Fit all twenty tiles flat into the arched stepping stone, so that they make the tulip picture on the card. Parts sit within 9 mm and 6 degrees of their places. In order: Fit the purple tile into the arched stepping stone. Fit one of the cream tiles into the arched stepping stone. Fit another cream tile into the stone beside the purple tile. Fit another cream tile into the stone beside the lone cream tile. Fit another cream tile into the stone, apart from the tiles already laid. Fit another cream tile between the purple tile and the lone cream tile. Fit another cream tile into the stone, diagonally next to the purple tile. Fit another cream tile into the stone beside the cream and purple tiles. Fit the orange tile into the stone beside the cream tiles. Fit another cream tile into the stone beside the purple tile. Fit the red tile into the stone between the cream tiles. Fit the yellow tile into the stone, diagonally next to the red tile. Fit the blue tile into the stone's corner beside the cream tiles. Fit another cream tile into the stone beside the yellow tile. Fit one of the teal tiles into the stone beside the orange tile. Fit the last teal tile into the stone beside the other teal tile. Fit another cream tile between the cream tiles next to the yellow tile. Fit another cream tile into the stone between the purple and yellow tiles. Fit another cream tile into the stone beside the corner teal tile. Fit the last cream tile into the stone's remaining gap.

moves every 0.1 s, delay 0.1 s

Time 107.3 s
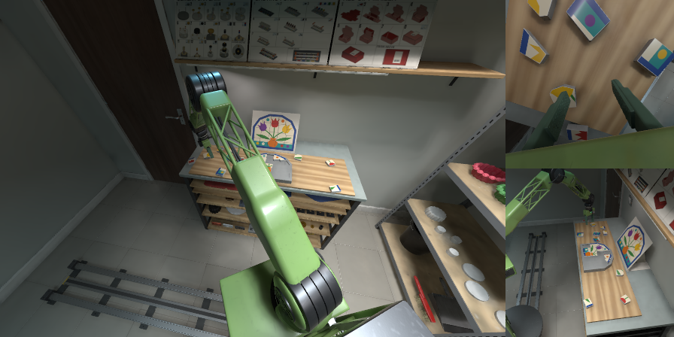C544 R419698484516599500545493411073e456559409

R438501499500510497500
R440503499500509498500
R446508500500509498500
R461516499500508498500
R477522499500506498500
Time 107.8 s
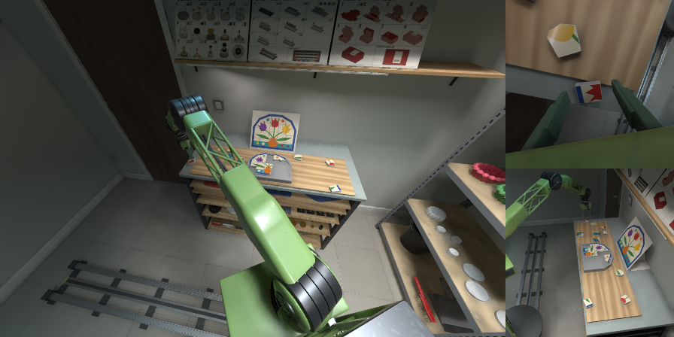C544 R386702483521598496527490404073e434583406

R491517500
R497510500500501500500
R500504500500501500500
hold
hold
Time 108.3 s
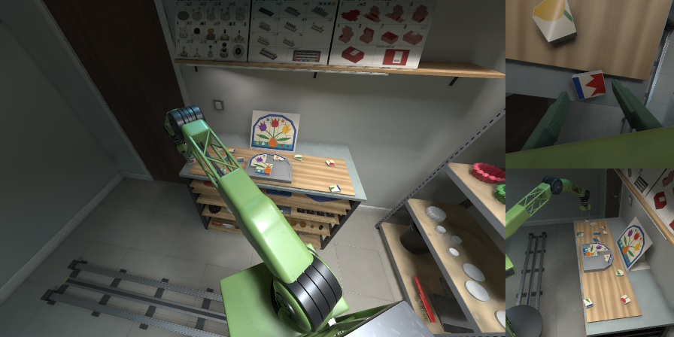C544 R384707483522597495523490403073e432589407

hold
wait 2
R502505499501501499500
R504510499502502499490
R503512499
R503511500
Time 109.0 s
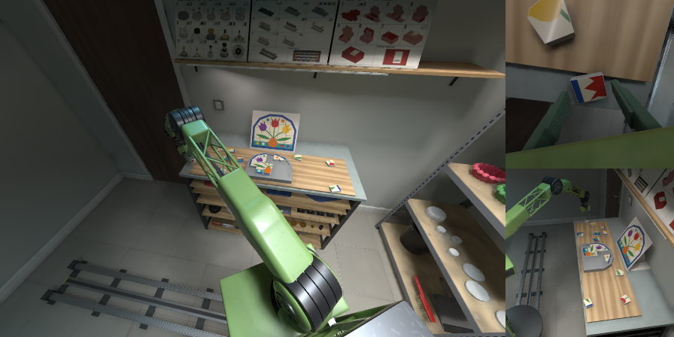C544 R385710483523597496521491403067e432590407

R502509500
R502506500
hold
R500501500
R500501500500500500481
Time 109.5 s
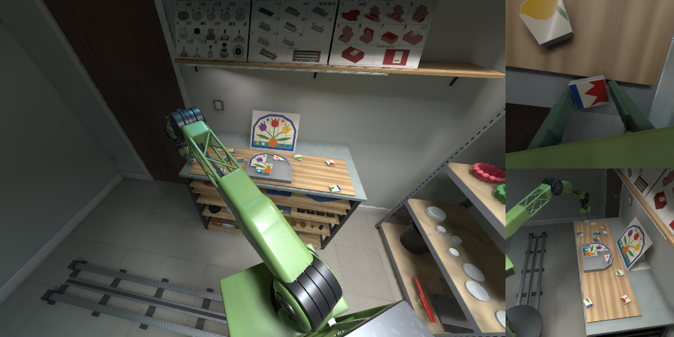C544 R386713483523597496521491403063e432591407

hold
hold
hold
hold
hold
R500494500
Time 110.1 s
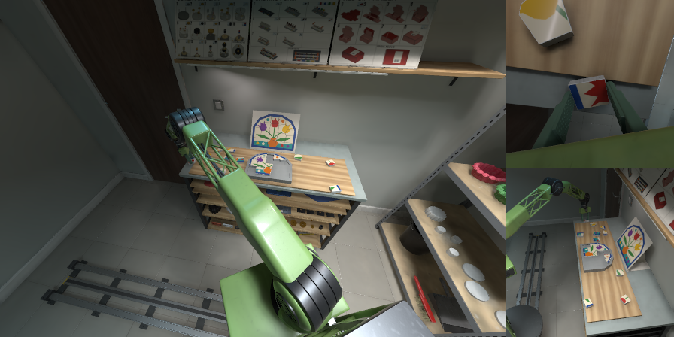C544 R386713483523597496521491403055e432591407

R500486500
R503473500500501500500
R509463500500502500500
R526464500500503501500
R543474501500504502500
